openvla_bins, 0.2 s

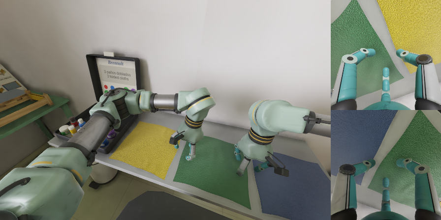R 296 207 467, 9 82 56, -94 -12 32, 56, tips 0 -36 147, 31 18 147, -31 18 147. L 84 162 529, -8 79 61, -94 -27 22, 55, tips 0 35 147, 31 -18 147, -31 -18 147. Base. Head 20 36. Camera 476, 0 -81 -59

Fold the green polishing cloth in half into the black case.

128 130 130 128 128 128 100 128 128 128 128 128 128 128 128 128 128 130 129 128 128 128 99 128 128 128 128 128 128 128 128 128 128 128 128 128 128
